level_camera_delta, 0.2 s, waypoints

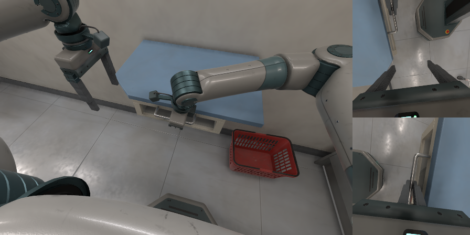R 5 504 347, -8 96 28, 26 -25 93, 12. L -237 357 359, 0 100 0, -27 0 -96, 112. Base. Camera 1250, 0 81 59, 100 0 0

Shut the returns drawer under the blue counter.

R503499501501502500522 L500500500500500500500 B500500500
